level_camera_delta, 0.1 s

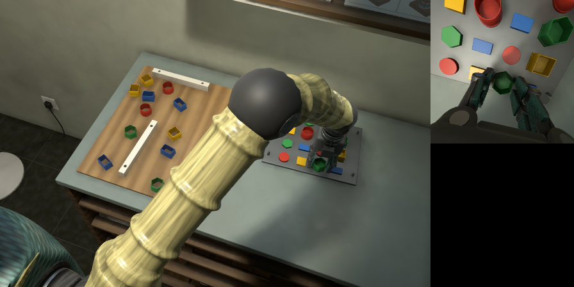R 339 1048 662, 0 100 0, 96 0 -29, 46. Base. Camera 1091, 1 82 57, 100 -1 0

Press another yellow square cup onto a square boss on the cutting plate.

R500494500500500500500 B500500500
